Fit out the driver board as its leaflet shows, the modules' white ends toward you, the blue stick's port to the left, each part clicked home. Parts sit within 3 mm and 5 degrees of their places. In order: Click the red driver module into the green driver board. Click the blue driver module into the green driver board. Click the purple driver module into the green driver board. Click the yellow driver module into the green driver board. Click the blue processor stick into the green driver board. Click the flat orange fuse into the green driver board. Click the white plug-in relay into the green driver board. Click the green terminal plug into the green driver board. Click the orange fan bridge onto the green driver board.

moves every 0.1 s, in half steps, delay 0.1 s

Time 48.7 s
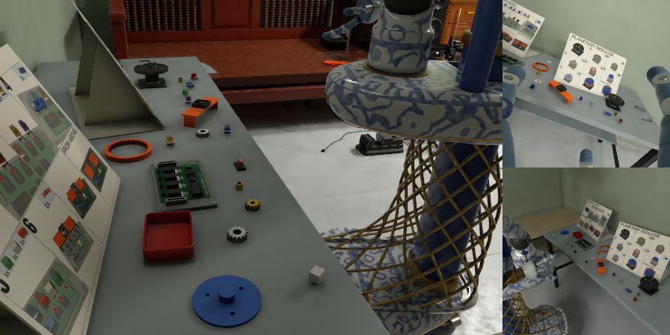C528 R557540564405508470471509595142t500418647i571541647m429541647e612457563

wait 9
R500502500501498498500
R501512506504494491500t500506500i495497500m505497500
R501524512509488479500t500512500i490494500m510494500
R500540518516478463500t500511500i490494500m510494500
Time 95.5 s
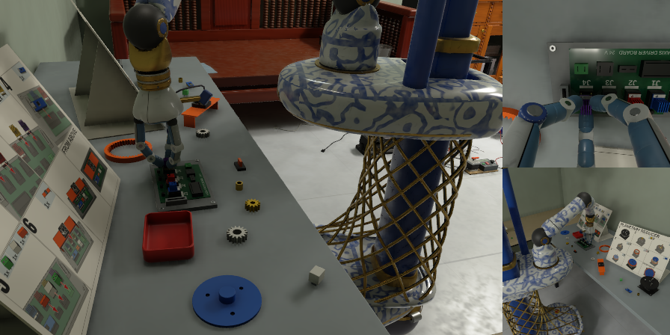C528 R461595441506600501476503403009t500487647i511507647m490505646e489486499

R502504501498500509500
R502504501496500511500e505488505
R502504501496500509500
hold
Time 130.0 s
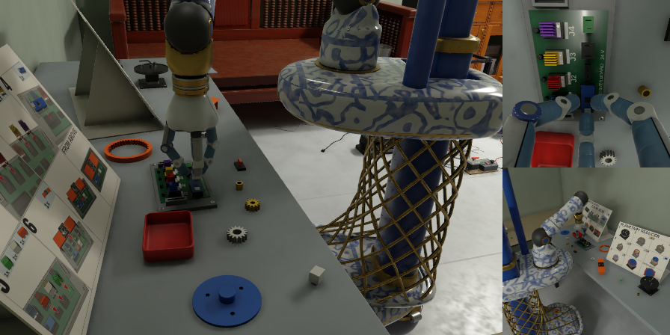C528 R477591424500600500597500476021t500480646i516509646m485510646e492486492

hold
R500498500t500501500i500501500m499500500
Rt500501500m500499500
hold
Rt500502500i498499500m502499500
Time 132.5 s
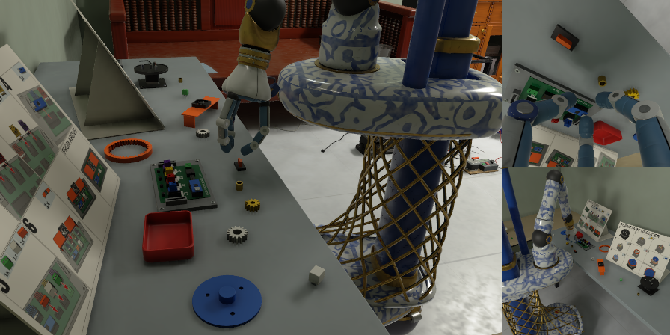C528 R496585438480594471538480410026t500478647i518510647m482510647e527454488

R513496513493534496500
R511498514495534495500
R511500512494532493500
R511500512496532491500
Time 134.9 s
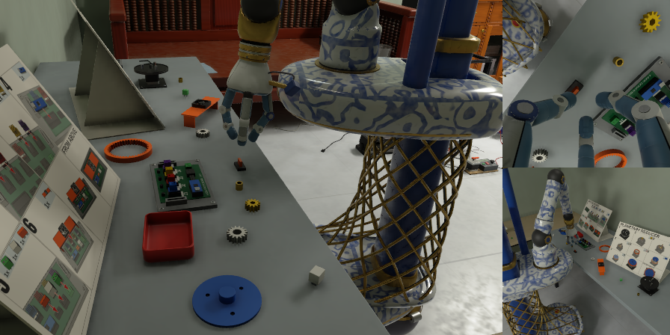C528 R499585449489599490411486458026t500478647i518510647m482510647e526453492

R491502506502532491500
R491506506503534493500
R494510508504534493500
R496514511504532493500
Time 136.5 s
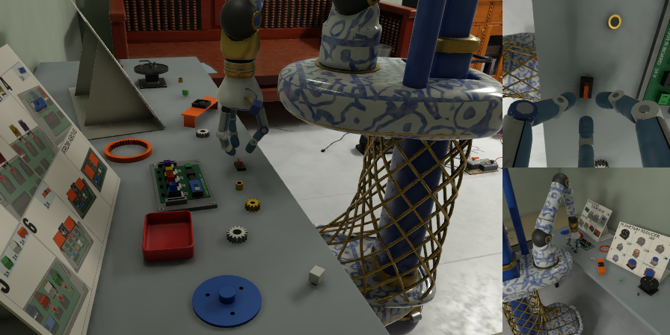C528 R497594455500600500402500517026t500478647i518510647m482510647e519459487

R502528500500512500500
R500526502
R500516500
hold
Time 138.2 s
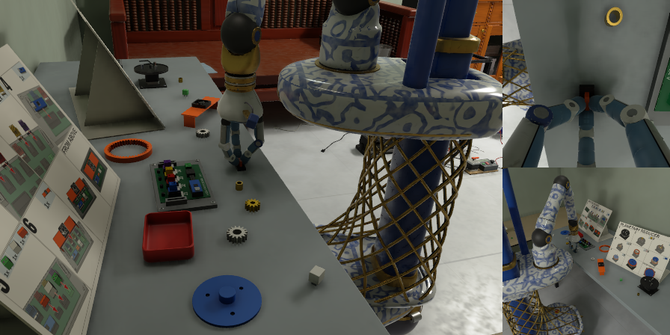C528 R497599455500600500403500524004t500491647i510506648m492505648e517463483

Rt500509495i488492492m511494493
hold
hold
R500498500
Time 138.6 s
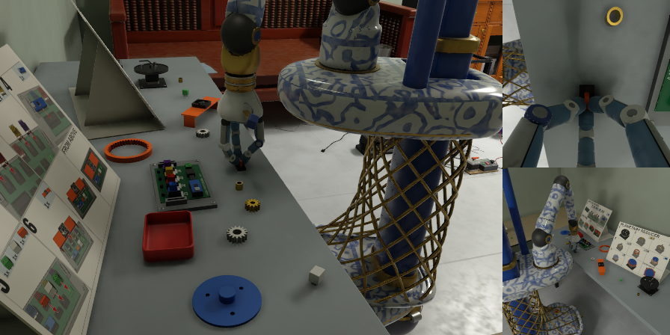C528 R497600455500600500403500524002t500491646i509505647m493504646e517463483

R500486500
R500476500
R500472502
R500474500
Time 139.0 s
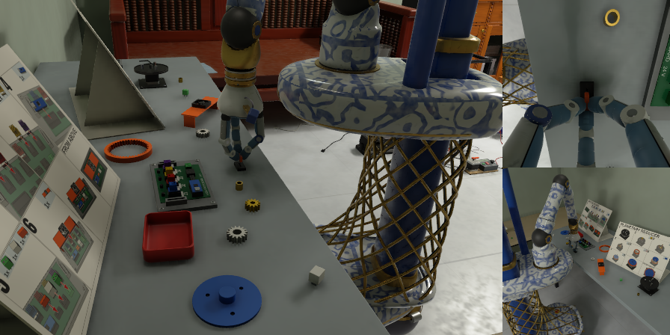C528 R497596455500600500403500524002t500491646i509505647m493504646e518462484

R500484500
R500494500
hold
hold
R490480492
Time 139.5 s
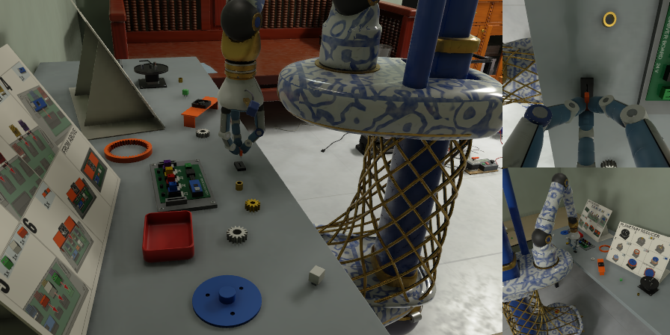C528 R497594455500600500403500524002t500491646i509505647m493504646e520459486

R479462480
R458458463498500500500
R440464444
R426478431499502502500
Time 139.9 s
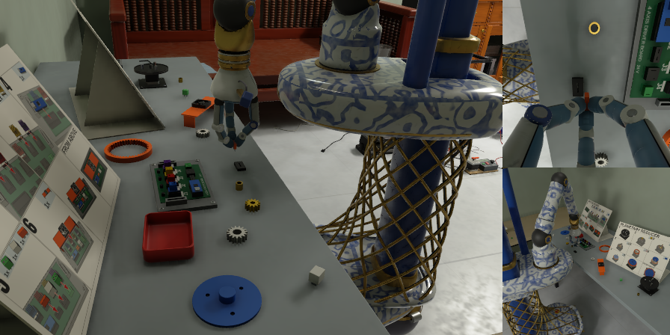C528 R492588451500600499403500524002t500491646i509505647m493504646e520458488

R426496429
R437520441499502502500
R452536456
R476540477
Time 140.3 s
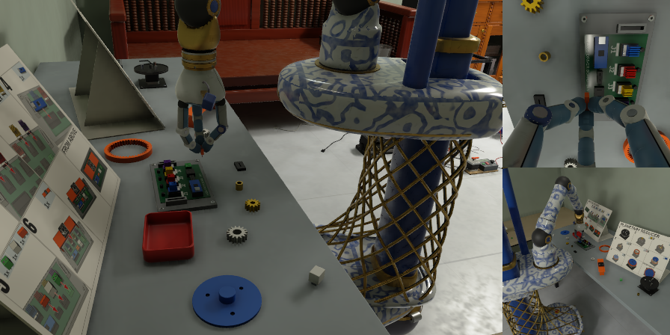C528 R478586437499600499403500526002t500491646i509505647m493504646e514466482

R492534492i490491493m509495495
R500518500
hold
R500500500
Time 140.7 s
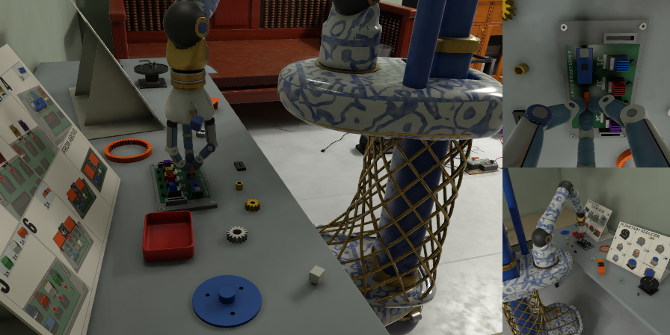C528 R475593434499600499403499526002t500491646i509505647m493504646e510472479

R500500500498500500500
hold
hold
R502506501
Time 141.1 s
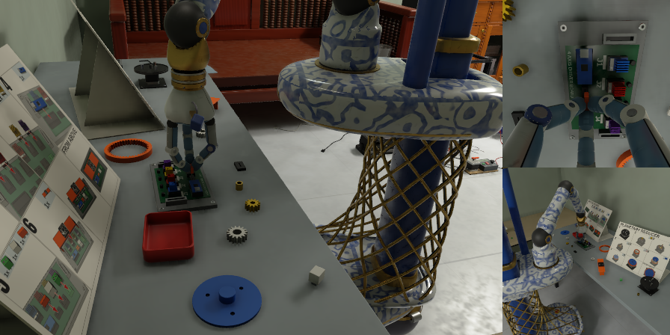C528 R475593434499600498403499526002t500491646i509505647m493504646e510471479

R503512503502500500500
R503512503
R500508502
R500506502
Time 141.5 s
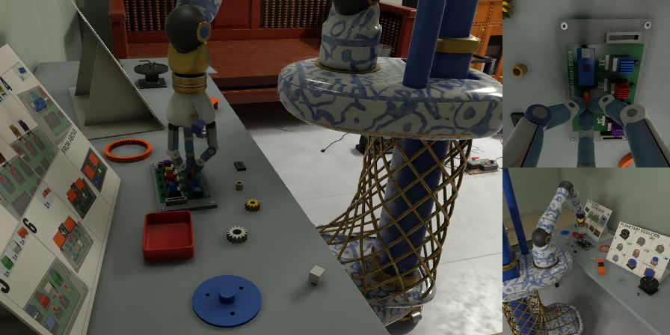C528 R475595434499600498403499526002t500491646i509505647m493504646e510472478

R500508502
hold
R500504500
hold
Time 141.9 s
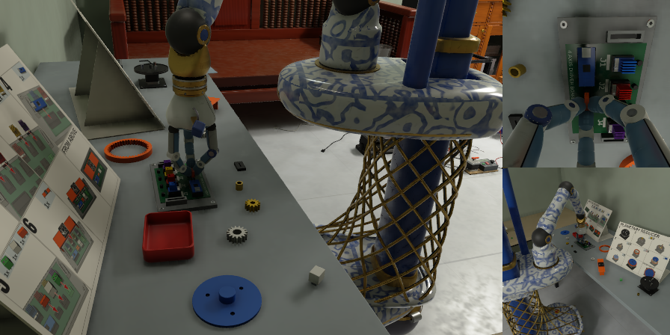C528 R475596434499600498403499526001t500491646i509505646m493504646e510473478

hold
R500506500501500498500
R500510500503500497500
R500514500
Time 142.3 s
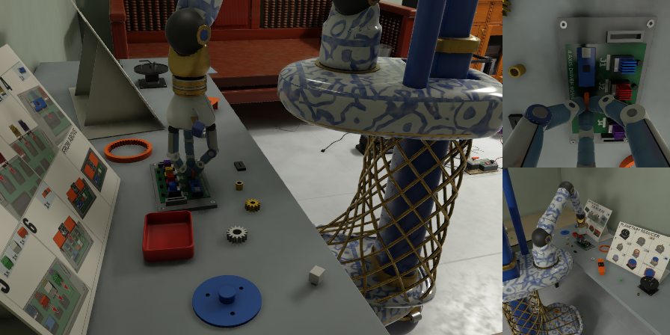C528 R475596434499600499403500526001t500491646i509505646m493504646e510473478

R500516500
R500518500
R501518498
hold
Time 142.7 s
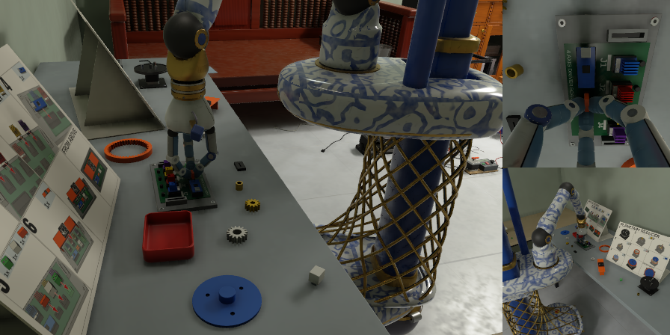C528 R475597435500600500403500526001t500492646i508505646m494504646e509474477

Ri489494494m509495495
R502510500
R502506500
R501500498
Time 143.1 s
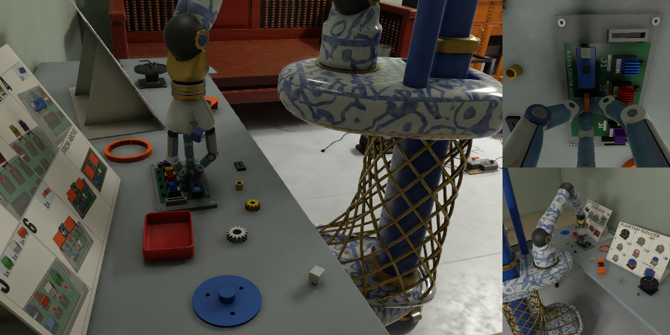C528 R475598435500600500403500526000t500492646i508506646m494503645e509475477

R501498498
R500498498
hold
hold
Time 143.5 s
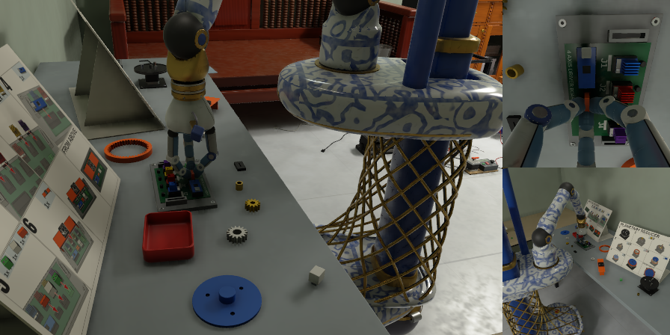C528 R475597434500600500403500526001t500492646i508506646m494504645e509474477

Rt500506497i492494495m507496496
Rt500502499i497498499m503498499
Rt500499500i501500500m499500500
Rt500499500i501501500m499501500
Rt500498499i502501499m499501499
Rt500498500m498501500
Rt500494500i505502500m494503500
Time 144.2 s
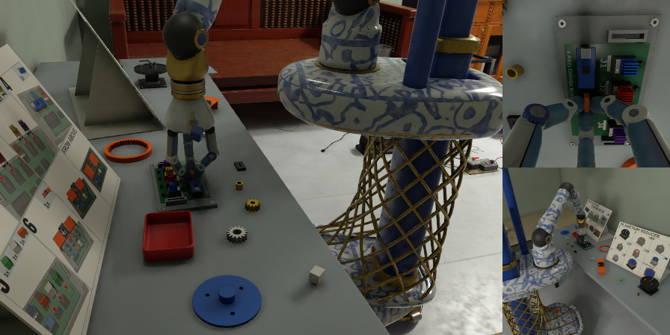C528 R475597434500600500403500526005t500489646i509507646m492504646e509474477

Rt500494500m492505500
Rt500495500i504502501m491505501
Rm492505501
R500498500i503501500m494504501
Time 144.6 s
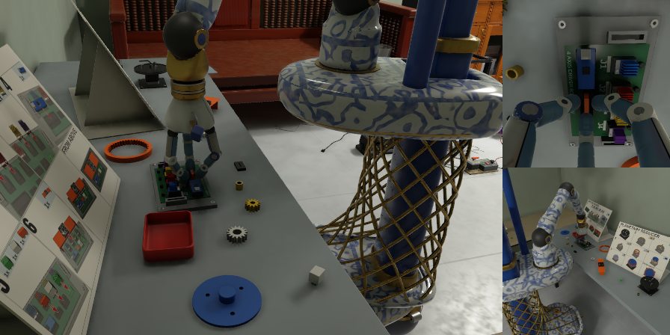C528 R475597434500600500403500526016t500483646i513509646m486508645e509474477

R500490500m495503502
R500480500m499501501
R500470502m503498500
R500468500
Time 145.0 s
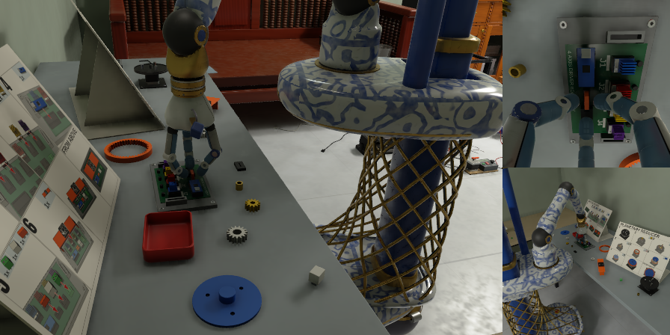C528 R475595434500600500403500526023t500482646i516509646m480511647e510473478

R500478500i500499500m503498500
hold
hold
Ri499500500
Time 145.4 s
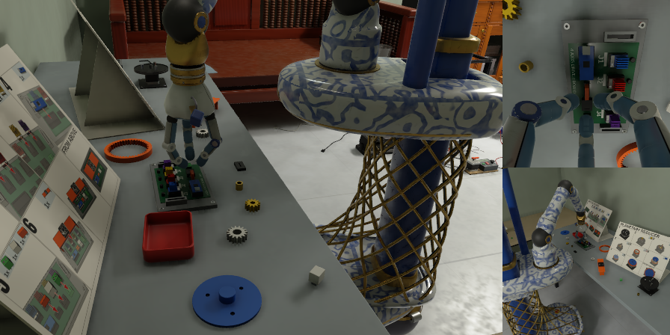C528 R475591434500600500403500526020t500482646i516509646m484509647e511471479

R502500500t500497500i502502500m497502500
R505494495497502503500t500492500i506504500m493504500
R510488489489504507500
R516480482482508512500
R523474476477510518500
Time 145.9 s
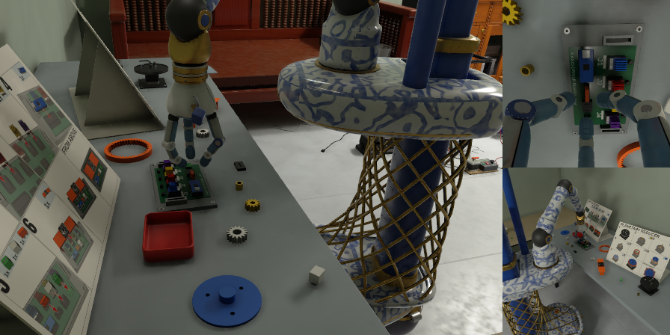C528 R476590433498600497404499527032t500476646i520512646m479512647e513469480

R528472471474512519500
R529472468471512515500
R529472466470510513500
R529470464470510511500
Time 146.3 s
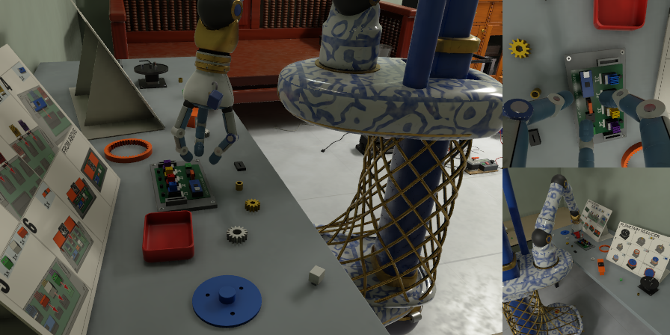C528 R481584427485597479407493536035t500474646i522513646m477513647e521461482

R530470464469510509500
R530472464469510509500
R530472464469510509500
R534472461467512508500
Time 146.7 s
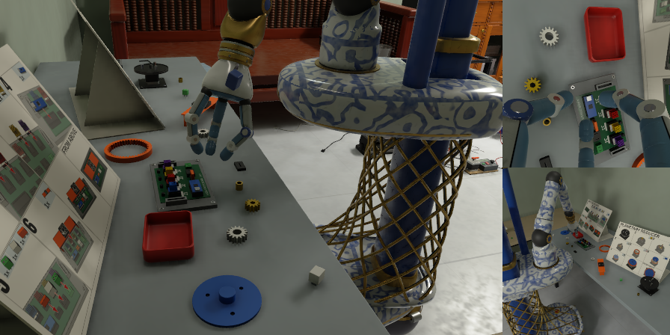C528 R487578419476589461410495544035t500474646i522513646m477513647e528456483

R537474456468512504500
R541476449469512501500e527498483
R547482439472514494500e525504476
R554490432476516487500
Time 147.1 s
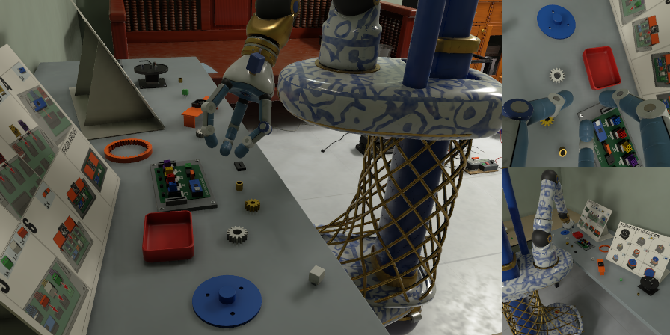C528 R494572409469577444415503552035t500474646i522513646m477513647e534454482

R555500427485516479500
R555510427496516474500
R548518433508514473500
R542524443517512475500
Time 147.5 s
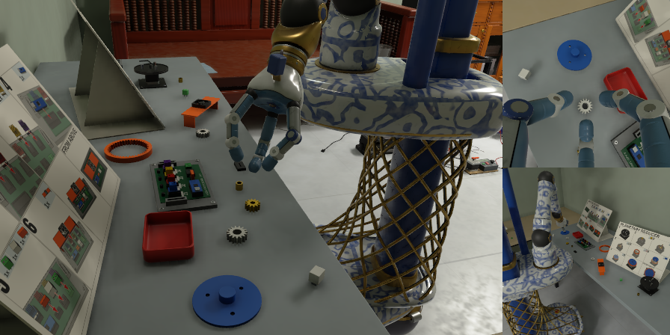C528 R506571394472575440423520561035t500474646i522513646m477513647e538457475

R535526450522512478500
R533526455524512480500
R531524458526510481500
R528524461526510481500
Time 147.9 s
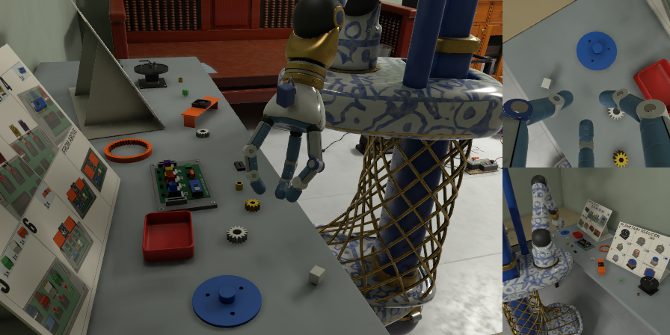C528 R514577383481586454433523570035t500474646i522513646m477513647e549464463

R528526461526510481500
R526528461527512483500
R524528461527512485500
R524528463527510485500
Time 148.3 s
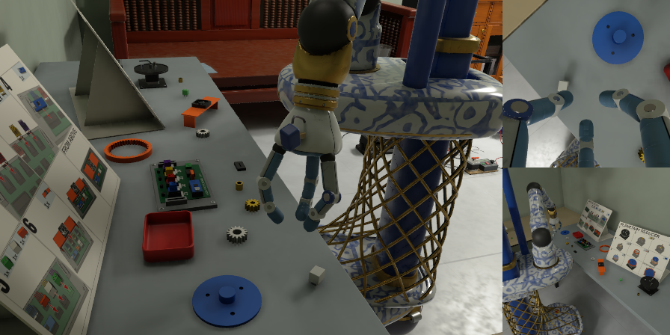C528 R520583375491596473441517579035t500474646i522513646m477513647e556476451

R521528468528510487500
R518528471526510490500
R515522478521508493500
R511514485515504494500
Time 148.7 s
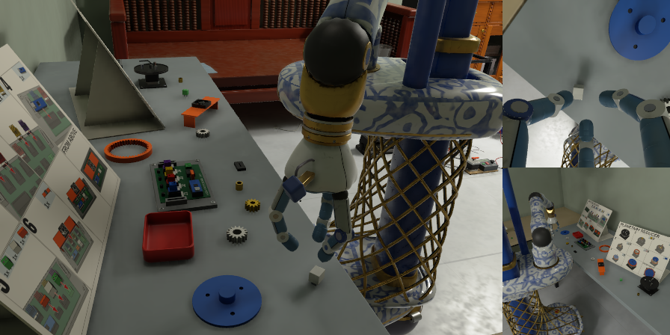C528 R525589369498600493449505586035t500474646i522513646m477513647e555494442

hold
R501502498
R500500500
hold
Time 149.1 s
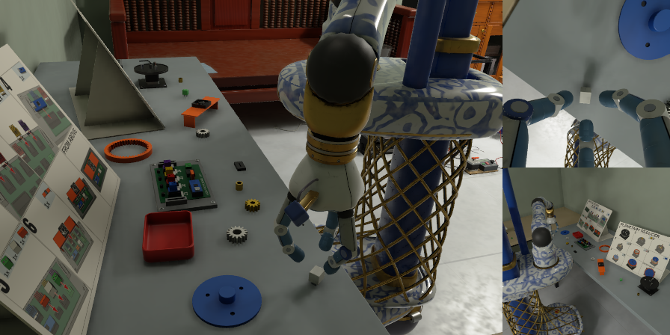C528 R527591367501600500450500587035t500474646i522513646m477513647e553502439

R500500500500502500500
R502506501500506502500
R504516501500512502500
R504526501499514502500
R504530501499512502500
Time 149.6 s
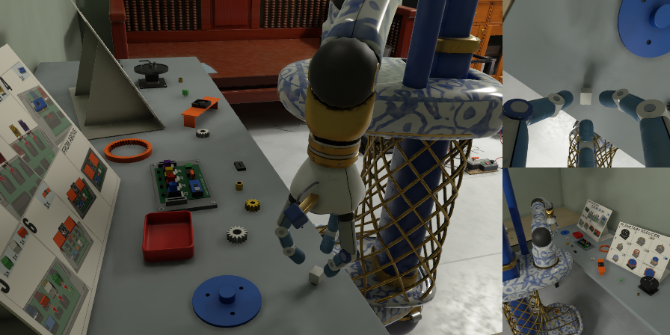C528 R527593367500600501454500589035t500474646i522513646m477513647e553503439

R502528501500508500500
R502524501
R500514500
hold
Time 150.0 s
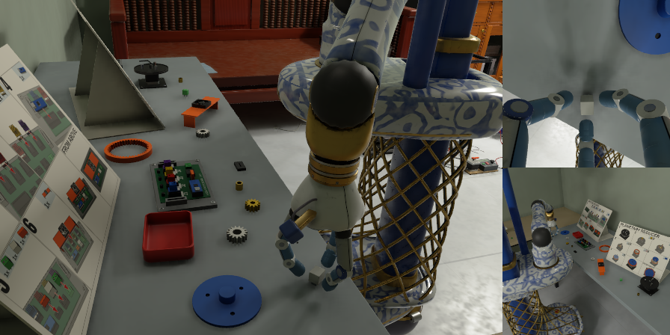C528 R528599367500600501460499592035t500474646i522513646m477513647e554506438

hold
hold
Rt500505500i496498500m504497500
hold
Rt500505500i496498500m504497500
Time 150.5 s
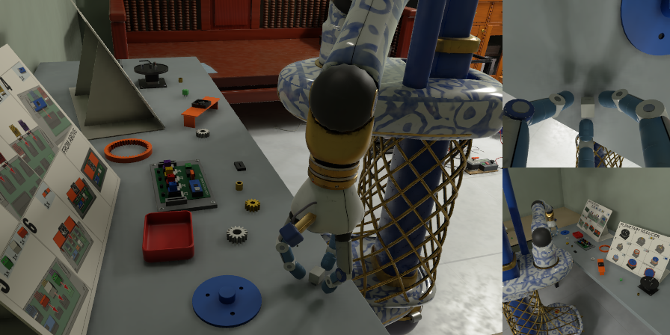C528 R528600367500600500460500592031t500477646i520512646m479512647e554507438

Rt500505500i496498500m505498500
Rt500505500i496498500m505498500
Rt500505500i496498500m505498500
Rt500505500i496497500m505497500
